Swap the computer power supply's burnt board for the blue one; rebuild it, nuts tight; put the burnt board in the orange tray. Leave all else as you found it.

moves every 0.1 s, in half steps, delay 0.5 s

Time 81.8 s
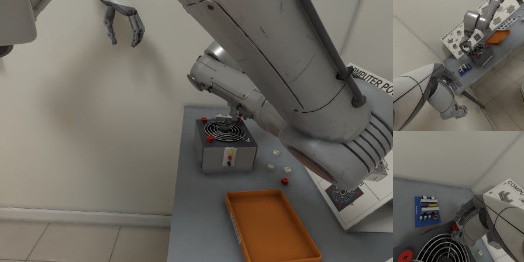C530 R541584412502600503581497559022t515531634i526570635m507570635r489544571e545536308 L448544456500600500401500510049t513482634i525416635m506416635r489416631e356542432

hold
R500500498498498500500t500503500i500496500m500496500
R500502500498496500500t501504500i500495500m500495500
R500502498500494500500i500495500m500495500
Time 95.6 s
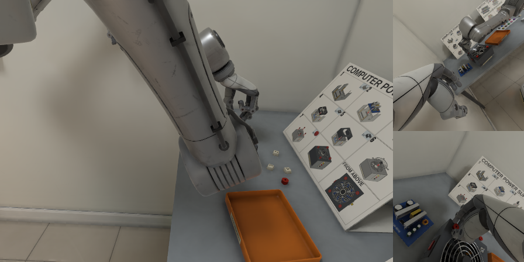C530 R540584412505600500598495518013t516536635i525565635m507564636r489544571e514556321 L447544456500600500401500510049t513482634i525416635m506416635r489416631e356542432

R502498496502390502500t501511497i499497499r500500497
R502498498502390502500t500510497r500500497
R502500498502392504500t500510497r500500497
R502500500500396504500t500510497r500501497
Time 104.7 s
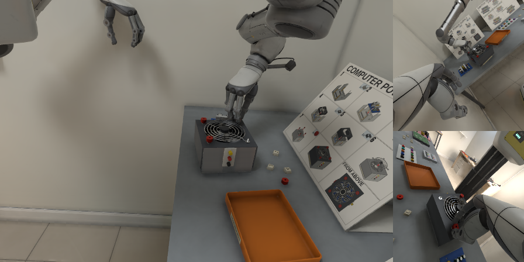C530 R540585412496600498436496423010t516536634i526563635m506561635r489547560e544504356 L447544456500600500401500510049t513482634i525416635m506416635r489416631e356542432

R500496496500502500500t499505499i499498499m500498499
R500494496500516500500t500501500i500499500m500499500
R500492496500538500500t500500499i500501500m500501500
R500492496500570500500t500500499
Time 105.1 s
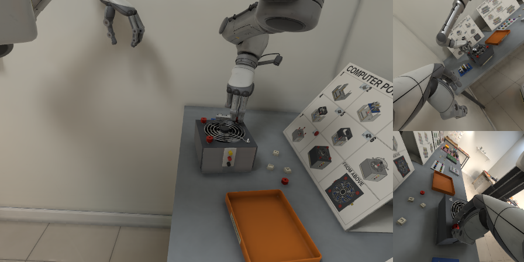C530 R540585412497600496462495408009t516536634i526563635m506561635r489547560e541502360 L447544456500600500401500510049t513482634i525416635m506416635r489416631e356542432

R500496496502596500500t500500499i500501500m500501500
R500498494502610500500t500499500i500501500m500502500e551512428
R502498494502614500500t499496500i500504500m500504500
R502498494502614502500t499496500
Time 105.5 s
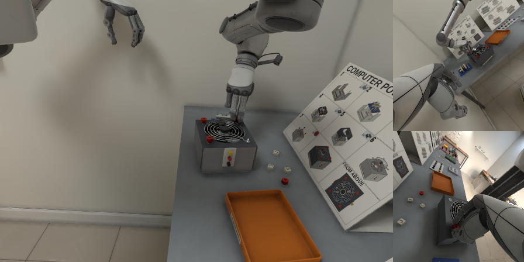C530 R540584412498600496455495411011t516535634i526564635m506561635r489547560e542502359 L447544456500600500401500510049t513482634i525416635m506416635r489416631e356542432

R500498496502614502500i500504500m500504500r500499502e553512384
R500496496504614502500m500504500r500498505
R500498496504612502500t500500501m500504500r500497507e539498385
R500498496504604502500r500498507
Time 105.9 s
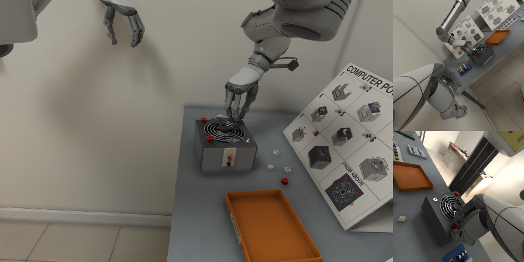C530 R540584412497600498409496459014t516534633i526565635m506563635r489547560e552504345 L447544456500600500401500510049t513482634i525416635m506416635r489416631e356542432

R498498496504594500500r500499506
R494498498504590500500m501501501e497540420
R492498498506590500500
R492498498506592500500r500500501e451612432
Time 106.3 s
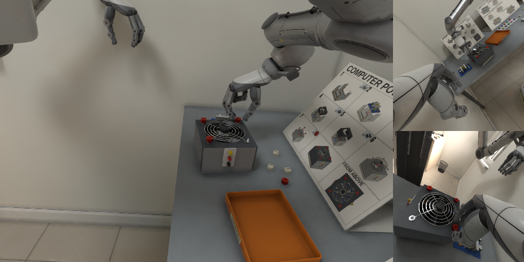C530 R540584412497600500404497529021t515531633i526569635m506567635r489546562e560505327 L447544456500600500401500510049t513482634i525416635m506416635r489416631e356542432

R494496500504600498500e426630451
R496498500504610498500
R498498500504614496500
R498500500502614496500
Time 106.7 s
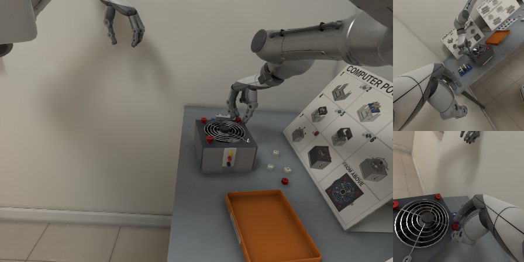C530 R541584412498600501446498584023t515531634i526569635m506570635r489543570e564506309 L447544456500600500401500510049t513482634i525416635m506416635r489416631e356542432

R498500500500614496500e395588566
R498500500500614496500
R498498500500614496500e402548602
R496498500498604498500
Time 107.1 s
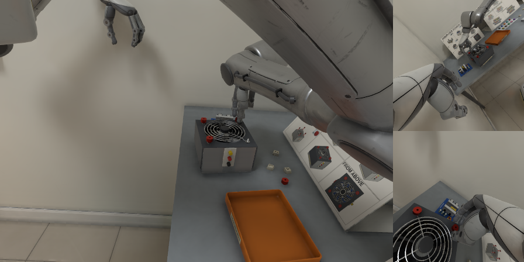C530 R540584412500600503514497599023t515531634i526569635m507570636r489543571e551531298 L448544456500600500401500510049t513482634i525416635m506416635r489416631e356542432

R494498498498564496500
R496498498498524496500
R500498496498504498500
hold
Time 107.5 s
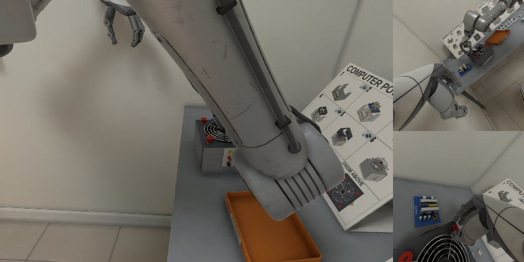C530 R541584412502600503581496558023t515531634i526569635m507570636r489543571e529550309 L447544456500600500401500510049t513482634i525416635m506416635r489416631e356542432

Rt500503500i500498500m500497500
R500500500500498500500t501506500i500495500m500494500
R500504500500496500500
R500502498500494500500t501505500i500495500m500494500
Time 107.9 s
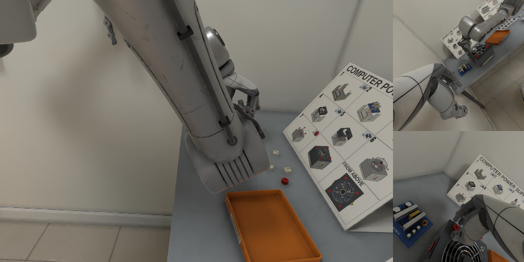C530 R540584412504600501599495513023t515531634i526569635m507570636r489543571e517554322 L447544457500600500401500510049t513482634i525416635m506416635r489416631e356542432

R500500496500492500500t500501500m500498500
R502498496500490500500t500505498i499499499m499498498r500500499
R502500496500484500500t501509497i499498499m499496498r500500497
R500500496500462500500t501511497i499497499m499496498e535490465
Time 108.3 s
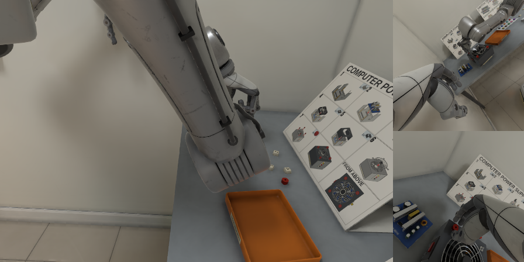C530 R540584412504600500599496513018t516533635i526568635m507568636r489543571e517554322 L447544456500600500401500510049t513482634i525416635m506416635r489416631e356542432

R500498498502440500500t501512497r500500497
R502498496502418500500t501511497i499496499r500500497
R504498496502402500500t501511497r500500497e589452422
R504498496502396502500t500511497r500500497
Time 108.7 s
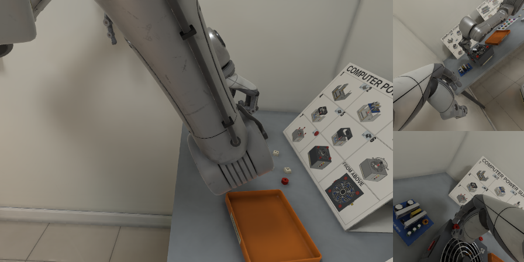C530 R540584412504600500598496519013t516535635i526563635m507564636r489543571e518554321 L447544456500600500401500510049t513482634i525416635m506416635r489416631e356542432

R502498496502396502500t500511497r500501497
R502498498502396502500t500510497m500496498r500501497e598400462
R500500498500394502500t500509497r500501497
R502500498500398504500t499509497
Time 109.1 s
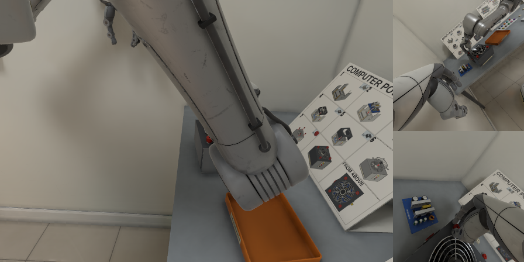C530 R540585412504600502583495555010t516537634i525562635m506563635r489543567e527551310 L447544456500600500401500510049t513482634i525416635m506416635r489416631e356542432

R500498498502404504500t499510497r500501498
R502498498502410504500t499510497e556380562
R504498498500414502500t499510497i500498499r500502499
R502496500498410502500t499510497
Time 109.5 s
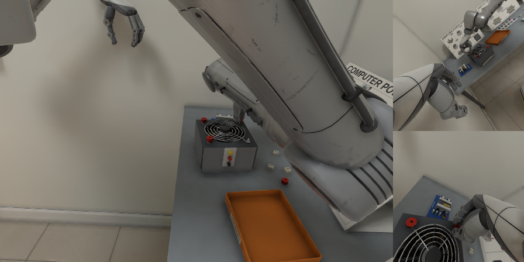C530 R540585412503600503524496597009t516538634i525562635m506564635r489544563e547535299 L447544456500600500401500510049t513482634i525416635m506416635r489416631e356542432

R500496500498402502500t499509497i499496498
R498496502500396504500t498508497
R496496502500396504500t498508497
R496496500498394502500t498508498
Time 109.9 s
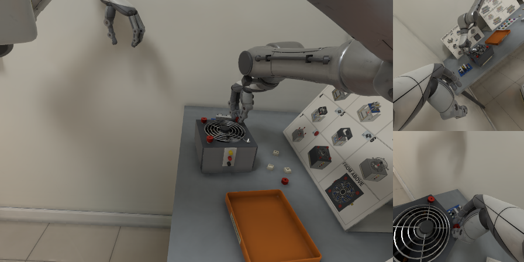C530 R540585412499600504456496590010t516537634i525562635m506563634r489545561e563509305 L448544456500600500401500510049t513482634i525416635m506416635r489416631e356542432

R494496500498394500500t498509498m501496499
R494498500498396498500t498509498e441488622
R494498500498396498500t498510497
R494496498496394498500t498511497i500498500
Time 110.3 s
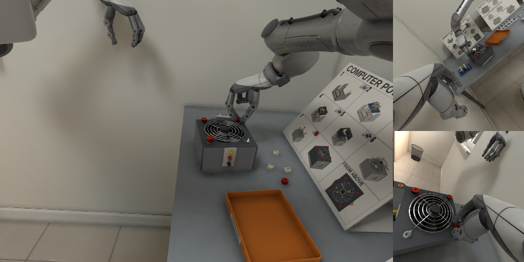C530 R541585412497600503409496542009t517538634i525563635m506564635r489547560e562504322 L448544456500600500401500510049t513482634i525416635m506416635r489416631e356542432

R494496498496394498500t498510497
R494498498498404498500t498510496
R496498498498420498500t497510497i499497499e464494541
R496498496498446498500t497510497
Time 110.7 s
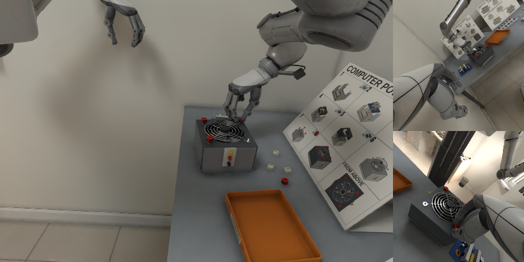C530 R541585412495600500405496469010t516537634i525562634m507563635r489547560e553504344 L448544456500600500401500510049t513482634i525416635m506416635r489416631e356542432

R498498496498474498500t497510497
Rt497510497
Rt497510497
Rt497507498i500499499m500498499
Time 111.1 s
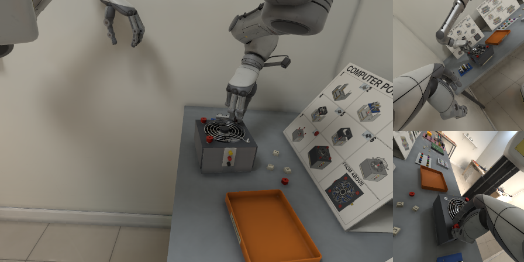C530 R540585412497600497450496414010t516537634i526563635m507564635r489547560e543503358 L447544456500600500401500510049t513482634i525416635m506416635r489416631e356542432

R498496496500508500500t498503499i500499500m500499500
R498492496500524500500t500501500i500499500m500499500
R498492494500552500500t500499500i499500500m500501500
R500494494502584500500i500501500e525502475
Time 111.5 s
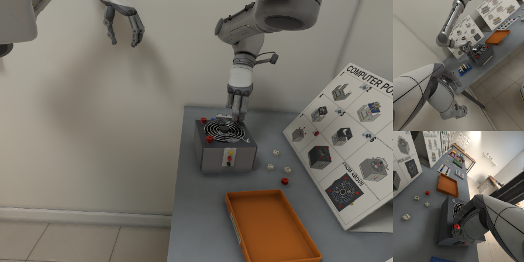C530 R540585412498600496472495404010t516537634i525563635m507563635r489547560e541502361 L447544456500600500401500510049t513482634i525416635m506416635r489416631e356542432

R502496494502606500500m500502500
R502498496502614502500t500500499i500502500m500502500
R502498496502616502500t499496500i500504500m500504500e558512408
R502498494502616502500t499496500m500504500
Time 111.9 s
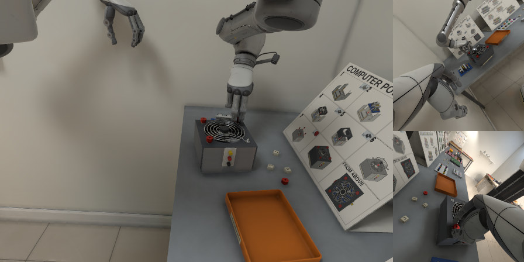C530 R540584412498600495465495406012t516536634i526563635m507564636r489547560e541502361 L447544456500600500401500510049t513482634i525416635m506416635r489416631e356542432

R500496494502616502500r500499502
R500498494504616502500t500499500i500502500m500502500r500498505e549504378
R500498496504610500500r500497507
R500498496504600500500i500502500r500498507
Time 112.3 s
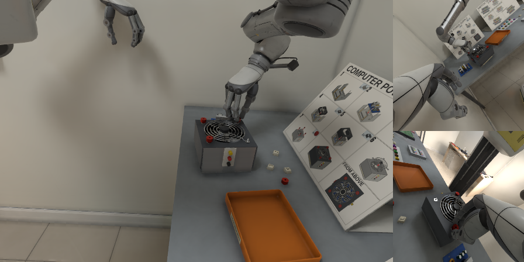C530 R540584412497600498413496450015t516535634i525564635m507566635r489547560e549503350 L447544456500600500401500510049t513482634i525416635m506416635r489416631e356542432

R498498496504592502500r500499506
R496498498504588502500e501530424
R494498498504586500500e479574425
R492498498504588498500r500500501
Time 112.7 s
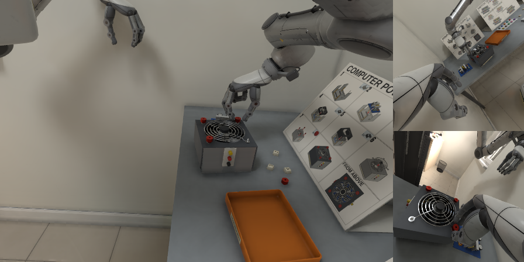C530 R540584412497600500405497530022t515531634i525568635m507570635r489546562e561504327 L447544456500600500401500510049t513482634i525416635m506416635r489416631e356542432

R494498498504598498500
R498498498504610498500
R500498500504618496500
R498498500502618494500
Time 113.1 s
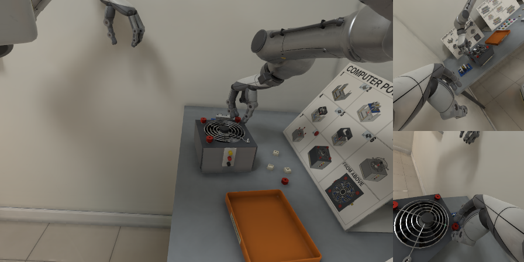C530 R541584412498600501446498584023t515531634i525570635m507570635r489543570e565504309 L447544456500600500401500510049t513482634i525416635m506416635r489416631e356542432

R498500500500618496500
R498500500500616496500
R496500500498616496500e398552604
R496498500498602496500
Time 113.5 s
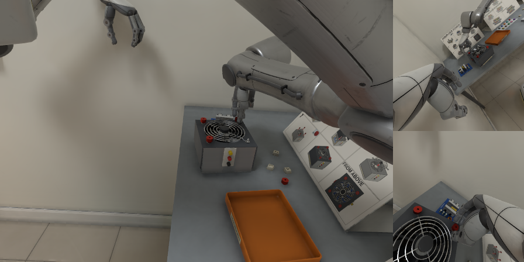C530 R540584412499600503512497599023t515531634i525570635m507570635r489543571e553528299 L448544456500600500401500510049t513482634i525416635m506416635r489416631e356542432

R496496500498562496500
hold
hold
hold
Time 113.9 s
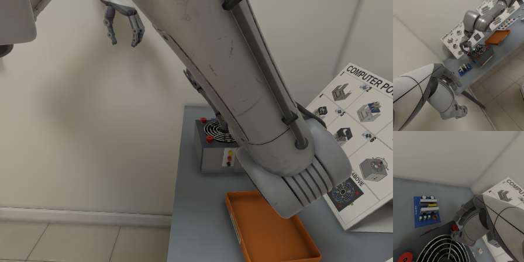C530 R541584412502600503582497557023t515531634i525570635m507570635r489543571e531549309 L447544456500600500401500510049t513482634i525416635m506416635r489416631e357542432

hold
R498502498498498498500t500501500m500499500
R498504498498496500500t501504500i500497500m500496500
R500504496500494500500t501505500i500496500m500495500
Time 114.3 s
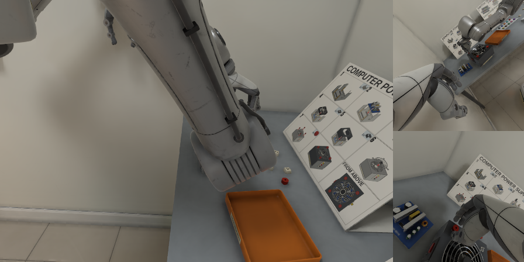C530 R540584412504600501599496513023t515531634i525570635m507570635r489543571e519553322 L447544457500600500401500510049t513482634i525416635m506416635r489416631e356542432

R502500496502494500500m500495500
R502498496502492500500t501504500i500496500m500495500
R500498498500484500500t500499500i500496500m500495500
R500498498500464500500i500496500e535488469
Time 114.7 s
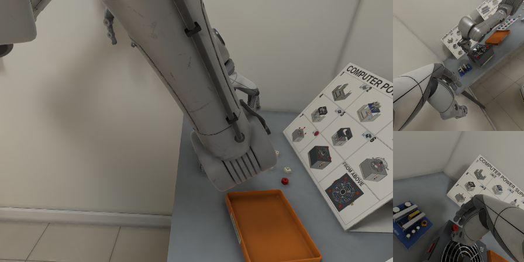C530 R540584412505600500599495513023t515531634i525570635m507570635r489543571e519553322 L447544456500600500401500510049t513482634i525416635m506416635r489416631e356542432

R502498498500442500500t500502499i500500501m500499499
R502500496500420500500t501508498i500499499m500498498r500500499
R500498496502404502500t501512497i499498499m499497498r500500497e585452421
R500498496502396502500t501514496i499496498m499495498
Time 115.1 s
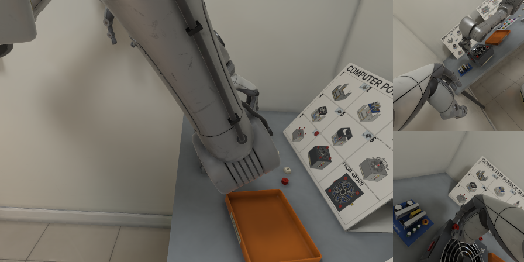C530 R540585412505600501598495518015t516534635i525566635m507564635r489543571e520553321 L447544456500600500401500510049t513482634i525416635m506416635r489416631e356542432

R502498498502394502500t501512497r500500497
R502498498502396502500t501510497r500500497
R502498498502396504500t500510498r500500497
R500498498502398504500t500510497r500500497e591368516
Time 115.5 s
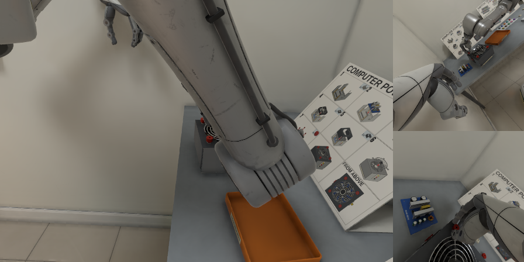C530 R540585412505600501584495554013t516534634i525564636m507562635r489544571e529549311 L447544456500600500401500510049t513482634i525416635m506416635r489416631e356542432

R500498498502404504500t500510497r500501497
R502498498500412502500t500511497r500501497
R504496498500418502500t500510497r500501497e533402575
R502496498498418502500t500510497
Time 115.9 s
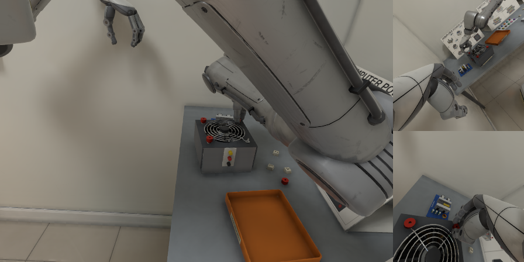C530 R540585412502600503516496599010t516537634i525563635m506562635r489544567e553528299 L448544456500600500401500510049t513482634i525416635m506416635r489416631e356542432

R500496500498408502500t499508497i499494498r500501498
R498496500498400502500t499508498i499493498
R496496500498396504500t499508498r500501499
R496496498498394502500t499508498r500501499
